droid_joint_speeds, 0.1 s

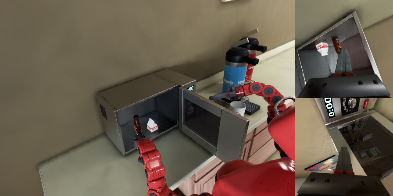R joints 13 31 -8 13 67 -32 83, 686 107 312, 23 92 -32, -46 -19 -87, 0. L joints 54 17 6 30 44 -35 -14, 581 568 128, 83 32 -45, -23 94 24, 0. Torso joints 571. Camera -284 429 898, 87 5 -50, 1 -100 -9

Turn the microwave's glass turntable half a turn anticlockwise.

[0.00, 0.00, 0.00, -0.01, 0.00, 0.00, -0.01, 1.00, -0.38, 0.05, 0.12, -0.14, -0.22, 0.08, -0.04, 1.00, 0.000]
